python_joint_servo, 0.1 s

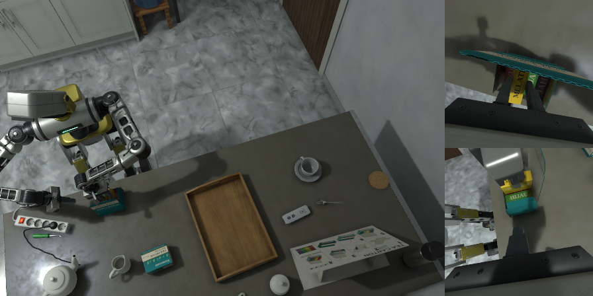R joints 66 63 -69 124 97 -64 -29, 368 -126 137, 5 57 -82, 100 -10 0, 0. L joints 92 14 -98 101 84 -93 82, 398 28 105, 10 18 -98, -9 -98 -19, 28. Torso joints 334. Base. Camera 1165 413 1784, -42 13 -90, 37 93 -4
right.servo_j([1.149, 1.105, -1.198, 2.169, 1.698, -1.120, -0.505])
right.gripper.move(0.000)
left.servo_j([1.613, 0.242, -1.710, 1.771, 1.474, -1.617, 1.427])
left.gripper.move(0.028)
torso.move(0.334)
base.move(0.000, 0.000, 0.000)

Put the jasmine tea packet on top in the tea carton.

right.servo_j([1.149, 1.104, -1.199, 2.169, 1.697, -1.120, -0.504])
left.servo_j([1.596, 0.273, -1.697, 1.791, 1.463, -1.580, 1.421])
left.gripper.move(0.023)
